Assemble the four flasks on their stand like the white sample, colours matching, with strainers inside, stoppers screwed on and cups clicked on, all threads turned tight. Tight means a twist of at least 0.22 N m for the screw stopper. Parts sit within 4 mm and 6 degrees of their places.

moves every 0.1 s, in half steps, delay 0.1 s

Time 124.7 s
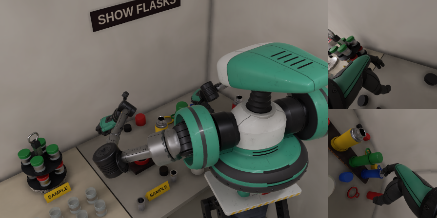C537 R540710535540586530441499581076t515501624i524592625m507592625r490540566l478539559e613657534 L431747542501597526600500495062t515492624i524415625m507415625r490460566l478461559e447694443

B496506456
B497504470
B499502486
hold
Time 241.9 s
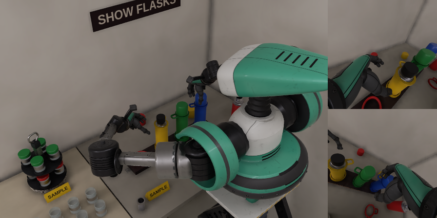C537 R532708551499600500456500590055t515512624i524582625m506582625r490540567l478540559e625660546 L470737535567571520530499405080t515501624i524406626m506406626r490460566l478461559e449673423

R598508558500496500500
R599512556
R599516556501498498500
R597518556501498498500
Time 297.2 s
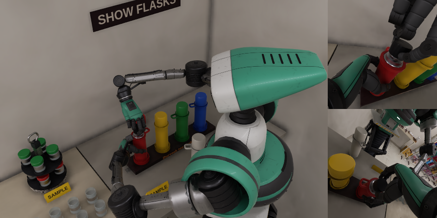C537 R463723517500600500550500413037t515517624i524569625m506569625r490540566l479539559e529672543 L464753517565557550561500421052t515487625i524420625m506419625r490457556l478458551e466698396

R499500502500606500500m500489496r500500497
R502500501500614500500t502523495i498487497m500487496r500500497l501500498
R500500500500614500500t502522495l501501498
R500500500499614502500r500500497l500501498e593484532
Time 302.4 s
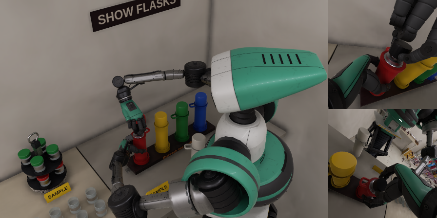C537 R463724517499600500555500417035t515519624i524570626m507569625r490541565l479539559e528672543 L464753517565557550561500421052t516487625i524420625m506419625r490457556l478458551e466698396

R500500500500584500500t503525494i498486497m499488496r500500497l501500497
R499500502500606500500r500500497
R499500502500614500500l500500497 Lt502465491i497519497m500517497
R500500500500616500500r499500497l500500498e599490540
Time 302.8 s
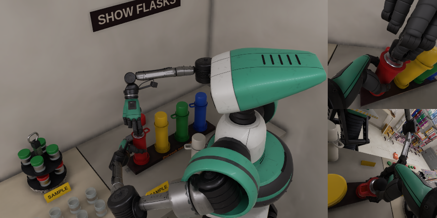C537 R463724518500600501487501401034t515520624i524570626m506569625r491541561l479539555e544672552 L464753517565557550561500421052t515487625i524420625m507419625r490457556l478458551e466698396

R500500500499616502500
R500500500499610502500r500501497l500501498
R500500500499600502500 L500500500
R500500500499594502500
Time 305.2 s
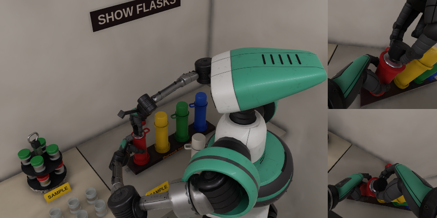C537 R463724518500600500452500588040t515517625i524572626m506571626r490543555l478542551e540673550 L464753517565557550561500421052t515487624i523420626m507419626r490457556l478458551e466698396

R502500501500390500500m500511500r500498506l501498505
R502498501500388500500t500497500m501508500r500499505l500498504e588484526
R500498500499392502500m501502500r500499507l501498504
R500498500498396501500l501499504
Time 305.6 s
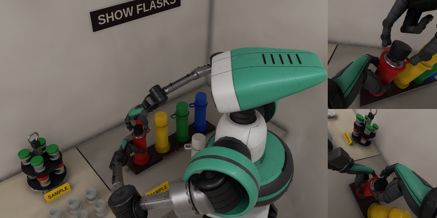C537 R463724518501600501404501529054t515512625i524581626m506582626r490541561l478540555e557670556 L464753517565557550561500421052t515487624i523420626m507419626r490457556l478458551e466698396

R500498500498402501500r500499504l501500504
R498498501498406501500r500500502
R498498501498410501500l500500502
R498498499498410501500r500500501
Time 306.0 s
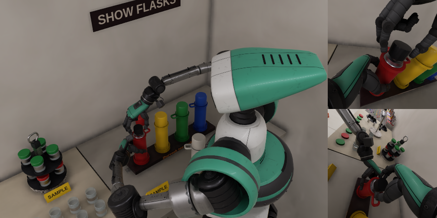C537 R463724518501600501408501461053t515512625i524581626m507581626r490540565l479539559e563669558 L464753517565557550561500421052t515487624i523420626m507419626r490457556l478458551e466698396

R500498500499406502500e457506492
R500500500499398502500
R500498500499390502500
R501500498500386500500
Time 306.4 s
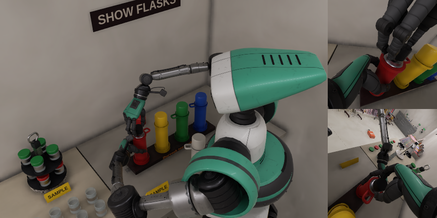C537 R463724518499600501454500411053t515512625i524581626m507581626r490540566l479539560e555670556 L464753517565557550561500421052t515487624i523420626m507419626r490457556l478458551e466698396

R501500498500386500500t500504500i500496500m500496500e401506459
R501500498500386500500t500505500i500495500m500495500
R500498500500394500500i500494500m500494500
R502500501502422499500t500504500i500494500m500494500
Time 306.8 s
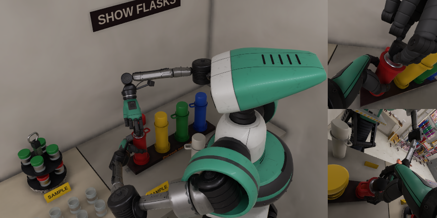C537 R463724517498600499541499409045t515516625i524576626m507576626r490540566l479539560e532673546 L464753517565557550561500421052t515487624i523420626m507419626r490457556l478458551e466698396

R502500501502454499500t500504500i500494500m500494500
R502500501502480499500t500504500i500493500m500494500
Rt500499500i500493500m500494500
Rt500502499i500497499m500499499
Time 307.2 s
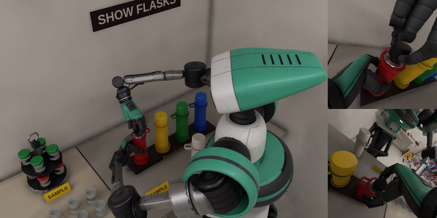C537 R464724517499600499559500420037t516518625i524571626m507570626r490540566l479539560e527673542 L464753517565557550561500421052t515487624i523420626m507419626r490457556l478458551e466698396

R500500500502506501500t500512498i499495498m499496498r500500498l500500499e505494504
R499500502502520501500t501522495i499492497m499493497r500500497l501500497e516496511
R499500502500542500500t501526494i498488497m499490497
R500500500500576500500t502520496i499490498m500491497r500500497l501501497e558502539
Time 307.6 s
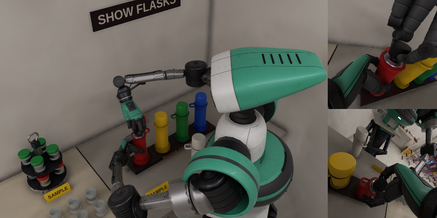C537 R463724517499600500551501414035t515520624i524569625m506570625r490540564l479539558e528672543 L464753517565557550561500421052t515487624i523420626m507419626r490457556l478458551e466697396

R500500500500602500500t502516497i499492498m500492498r500500497l501501497
R502500501500614500500t503518496i499491498m500491497
R499500502500616500500t503521496i498490498m500490497r500500497l500500498e602494543
R500500500499614502500t503523494i498489497m500489496l500500498
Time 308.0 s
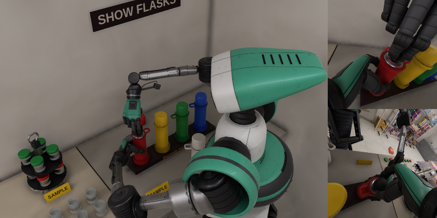C537 R463724518500600501482501402035t515520624i524569625m506570625r490540561l479540555e543673552 L464753517565557550561500421052t515487624i523420626m507419626r490457556l478458551e466698396

R500500500499610502500i498488497r500501497l500500498
R500500500498602501500l500501498e568480517
R500500500499596502500r500501498
R500500500500592500500
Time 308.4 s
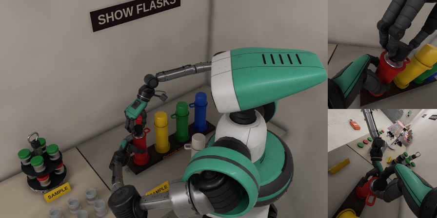C537 R463724518500600501415500448034t515520624i524569625m507570625r490541558l479541552e562668557 L464753517565557550561500421052t515487624i523420626m507419626r490457556l478458551e466698396

R501500498500590500500
R501500498500594500500r500501499l500501499 Li499518497m499517496
R500500500500600500500
R498500499500606500500
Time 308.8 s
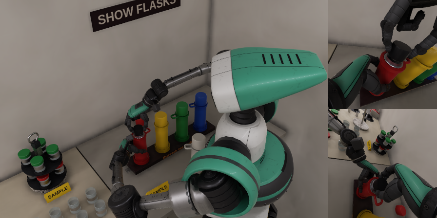C537 R463724518500600500400500503034t514520624i524569625m507570625r490541557l478541551e563668558 L464753517565557550561500421052t515487624i523420626m506419626r490457556l478458551e466698396

R498500499501612498500t504523495r499501499
R498500499501614498500
R500500500501614498500e402516465
R502500501502604499500
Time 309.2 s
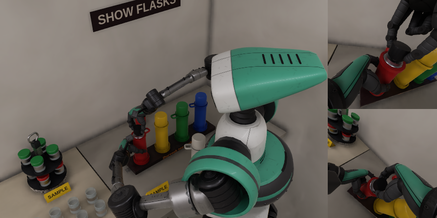C537 R463724518499600499431500573034t515520624i524569625m507570625r490542556l478542551e550671554 L464753517565557550561500421052t515487624i524420626m506419626r490457556l478458551e466698396

R502500499503566497500
hold
R502500501501506498500
R502500501t503516497i499491498m499493498r500501500
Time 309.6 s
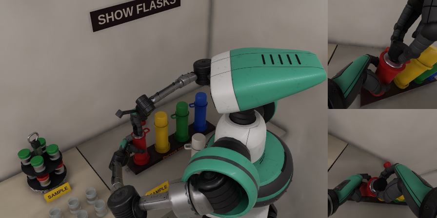C537 R463724518499600500464500593034t515520624i524569625m507570625r490542556l478542551e538674549 L464753517565557550561500421052t515487624i524420626m506419626r490457556l478458551e466698396

hold
Rt502512498i499494499m500495499
R499500498501498498500t500504500i500498500m501498500r500499500
R500500500500496500500t500499500i500501500m501500500
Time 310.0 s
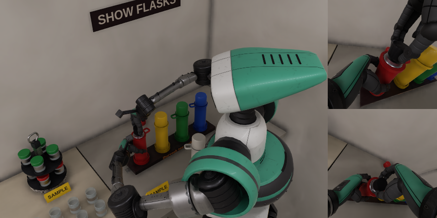C537 R463724518500600500465500594036t515519625i524570626m506570625r490543556l478542551e538674549 L464753517565557550561500421052t515487624i524420626m506419626r490457556l478458551e466698396

R500500500500494500500t500499500i500501500m500501500
R500500500498484499500t500499500i500502500m500502500
R500500500498448499500t500498500i500502500m500503500e542484522
R500500500500410500500t500495500i500507500m500507500r500500502l500499501
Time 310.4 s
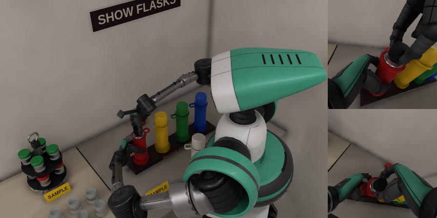C537 R463724518500600500456500590039t515517625i524572626m507572626r490542556l478542551e539673550 L464753517565557550561500421052t515487624i524420626m506419626r490457556l478458551e466698396

R502500501500390500500t500494500i500509500m500509500r500500504l500498504
R502498501499386502500t500496500m500507500r500499503l501497504
R500498500499390502500t500499500m500503500r500499506l501499505e578484519
R500498500499394502500
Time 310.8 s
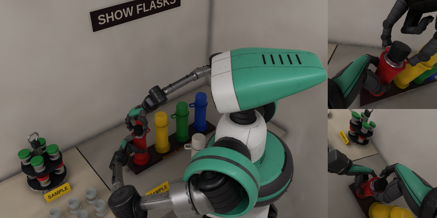C537 R463724518501600501403501525054t515512625i524581626m507581626r490541560l479539555e559669557 L464753517565558550561500421052t515487624i524420626m506419626r490457556l478458551e466698396

R498498499498400501500r500499504l500500503
R498498499498406501500r500500502
R499498502498410501500r500500502l500500502
R499498502498410501500r500500502
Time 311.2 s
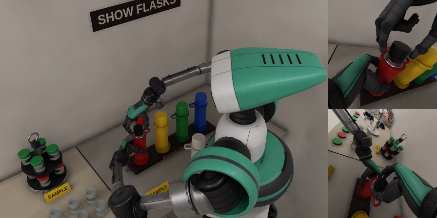C537 R463724518501600501406501465053t515512625i524581626m507581626r490540564l478539558e563668558 L464753517565557550561500421052t515487624i524420626m506419626r490457556l478458551e466698396

R500500500498408501500t500502500i499498500m500497500
R499500498499400502500t500505500i499495500m500494500
R499498498499394502500e429512480
R501498498499402502500t500505500i500495500m500494500
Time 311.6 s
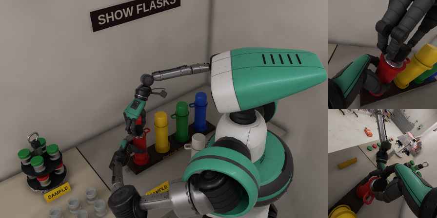C537 R463724518500600501458500409045t515516625i523577626m507576626r490540566l478539559e552672555 L464753517565557550561500421052t515487624i524420626m506419626r490457556l478458551e466698396

R500498500500422500500t500504500i500494500m500494500
R501502498501454498500t500504500i500494500m500494500
R500500500t499499500i500494500m500494500
Ri500493500m500499500
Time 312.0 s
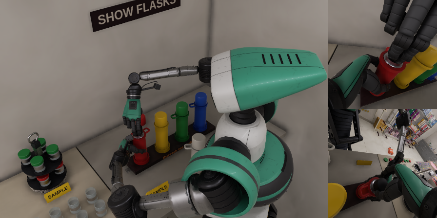C537 R463724517500600500494500400038t516518625i523571626m507571626r490540566l478539559e544673552 L464753517565557550561500421052t515487624i524420626m506419626r490457556l478458551e466698396

Rt499502499i500498499m500498499
Rt500515497i500495498m499494497r500500499l501500499
R500500500500504500500t502528493i499489496m499488495r500500497l501500497
R500498500500526500500t503537489i498483495m499483494
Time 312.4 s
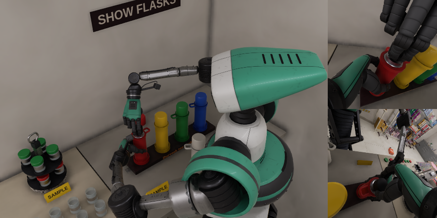C537 R463724518500600500493500400036t516518624i524569625m506569625r490540566l479539559e543673552 L464753517565557550561500421052t515487624i524420626m506419626r490457556l478458551e466698396

R500498500500552500500t503535489r500500497e547492519
R500500500500582500500t502528492i498486496m500486495r500500497l501500498
R500500500500600500500t502524494i498488497m500487496l501501498
R500500500500602500500t502526493i498487497m500487495r500500497l500500498
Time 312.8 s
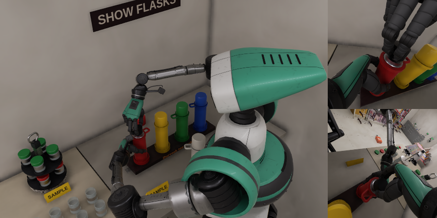C537 R463724518500600501444501417034t515520624i524569625m506569625r490540561l479540555e555671556 L464753517565557550561500421052t515487624i524420626m506419626r490457556l478458551e466698396

R500498500499596502500t503529491i498485496m499485494r500500497l500500498e555476513
R500500500499592502500t503533489i498484495m499483493l500500498
R500500500500592500500t504534489i498483495r500501497l500501498
R500500500501592498500t504532490i498484495m499484494l500501498e502518499
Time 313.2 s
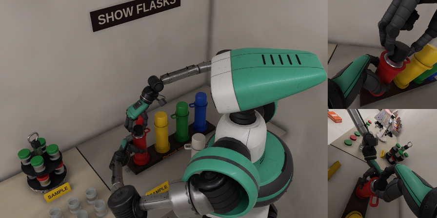C537 R463725518500600501407500463033t515520624i524568625m506569625r490540559l479540553e563668558 L464753517565557550561500421052t515487624i524420626m506419626r490457556l478458551e466698396

R498500499500600500500
R498498501500606500500t506534489i497484495m499482493r499501499l500501499
R497498503499576502500t510534489
Rt514534489r500502499
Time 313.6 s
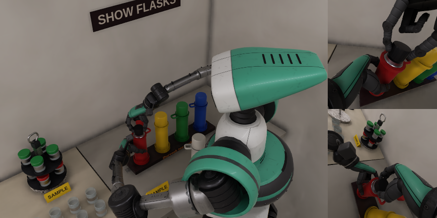C537 R463724517500600500404500529032t507521624i524566625m506571625r490541557l478541551e560671557 L464753517565557550561500420052t514486624i524419626m506419626r490457556l478458551e466698397

Rt517534489i497487496m499480492
R501498502501504498500t519534489 Lt505466492i497520496m500519495
hold
Rt520535488
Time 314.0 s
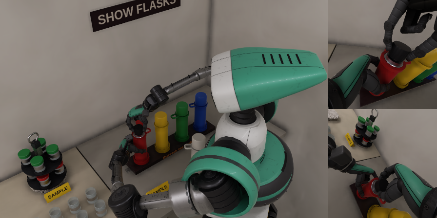C537 R463724518499600500406499535032t508521624i524565625m507571625r490543556l478542551e558672556 L464753517565557549560500420053t514486624i524419626m507418626r490457556l478458551e466698397

R499498502501506498500
R499498502501530498500
R501498502500554500500t518535487
R499500502500546500500
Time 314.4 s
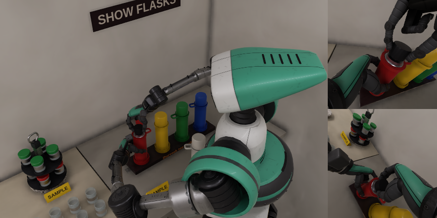C537 R463724518500600500411500546032t510520624i524565625m508571625r490543556l478542551e557672556 L464753517566557549560500420053t514486624i523419626m508418626r490457556l478458551e466698397

R500500500
Rt505530489i498487496m498476491
R502500499500502500500t491511497i500492498m499485495
Ri500491497m499488496 Lt505463491i498516497m498515496
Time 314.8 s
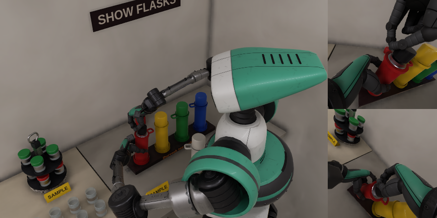C537 R463724518499600500420499559000t528549616i522555622m506556622r490543556l478542551e552673555 L465753517565557550560501420053t515489625i523422625m509421626r490457556l478458551e466698397

Rt492508498i499489497m500490497
R501498498t494510496m500489495
R501492498t493503500i499493498m500494498r499500502l500500501
R503482497t493492504i501500499m500501500r500497503l501497503
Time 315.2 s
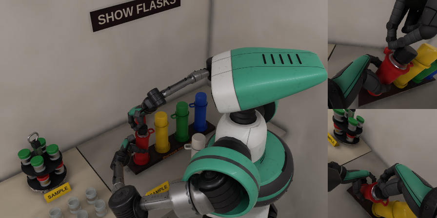C537 R463724518499600500420499560000t525549617i522556624m506554623r490543556l478542551e552673555 L465753517565557550560501420053t515489625i523422625m508421625r490457556l478458551e466698396

R503468497t491479506i502511501m500512502r500498506l501498507
R501458496t490473506i501513501m500515501l500499504 Lt503470494i499513498m498512497
R501456498t491467504i501520501m500523501r500500503l500500503 Lt501488499i500505499m499505499
R501462498t492466501i500520500m500521500r500500502l500500502 Lt499501500i500501500m501500500
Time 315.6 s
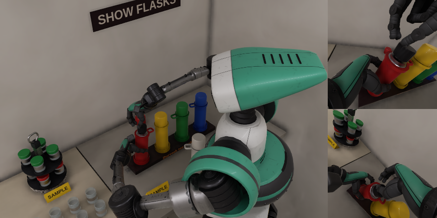C537 R463716518499600500420499560031t516524624i523570625m506571625r490541562l478540557e552671555 L464753517564557550561501421054t516489625i523420625m507420626r490457556l478458551e466698396

R501476498t498482500i500516500m500514500r500500502l501499503 Lt499502500i501500500m501499500
Rt500494500r500500502l500500502 Lt499502500i500499500m501499500
Rr500500502 Lt500502500i500498500m500498500
Rr500500502 Lt500505500i500495500m500495500r500501501l500500501
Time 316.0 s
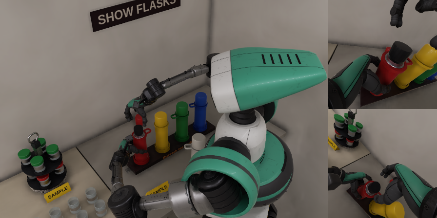C537 R463713518499600500420500559063t514507624i524585625m506585625r490540565l478539559e552670555 L464753517565557550561500421059t515492625i523419625m508418626r490457556l478458551e466698396

Rt501501500 Li500494500m499494499r500502504l500502504
Lt500502499m498496499l500501503
Rl501500500 Lt500501499i500496500m498497499r500501507l501502505
Lm499498500r500501505l500500503
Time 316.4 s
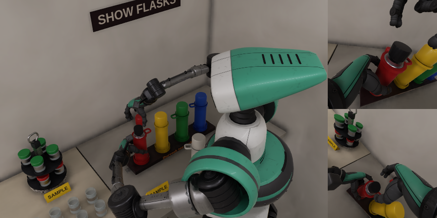C537 R463713518499600500419500559062t515508624i524585625m506585625r490540566l478539559e552670555 L464753517565557550561500421068t515495624i523413625m507413625r490459560l478460554e466698396

Lr500500504l500500503
Lt500500501r500500502l500500502
Lr500500502
Lt500499500
Ll501500501
Lr500500501
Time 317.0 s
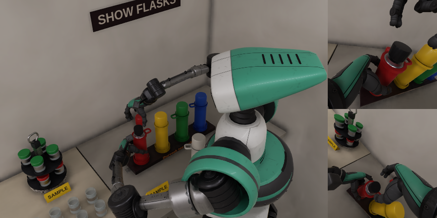C537 R463713518499600500419500559062t515508624i524585625m506585625r490541566l479539559e552670555 L464753517565557550561500421069t515495624i523411625m506411625r490460565l478460558e466698396

Lt500498500i500503500m500502500l501501501
R500508500 Lt500494500i500506500m500505500
R500518500t500503500i500497500m500498500
R500532500t500505500 Lt499495500i500505500m500505500
R500540500t500503500i500498500 Lt499500500i500505500m500505500
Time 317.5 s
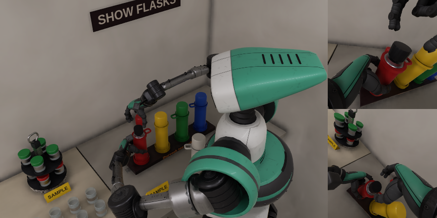C537 R463716518499600500419500559060t515509624i523584625m506584625r490541566l479539559e552671555 L464753517565557550561500421060t516491624i523417625m506416625r490460566l479461559e466698396

R501540498t500505500i500495500m500495500 Li500505500m500505500
R500532500t500505500i500495500 Li500505500m500505500
R500522500i500495500m500495500 Lt500493500i500502500m500501500
R500512500t500504500i500495500m500495500 Lt501479498i500507499m500507498r500500497l500499498
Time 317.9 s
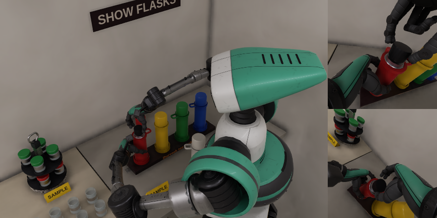C537 R463724518500600500419500559048t515515624i523578625m506579625r490541566l479539559e552674555 L464753517565557550561500421056t515492624i523421625m506420625r490460566l479461559e466698396

Rt500504500i500495500m500495500 Lt502466494i499513498m499513497l500500497
Ri500495500m500496500 Lt503464492i499516497m499516496r500500497
Rt500499500i500496500m500496500 Lt503464492i498519497m499518496r500500497l501500498
Ri500496500m500496500 Lr500500497l501499498
